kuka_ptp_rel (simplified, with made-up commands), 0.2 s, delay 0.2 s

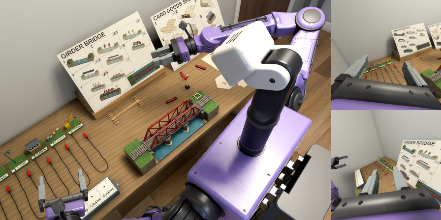R joints 156 69 30 128 7 -8 108, 514 -127 328, 59 79 -16, 79 -61 -7, 40. L joints 21 0 -125 138 22 129 -101, 428 382 282, 90 -43 -9, -43 -83 -36, 94. Torso joints 738. Base. Camera -26 335 964, 45 -39 -81, -74 -66 -9

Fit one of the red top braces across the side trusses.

R: PTP_REL {A1 -3.64, A2 -1.21, A3 0.22, A4 -3.24, A5 10.33, A6 12.45, A7 -14.25}
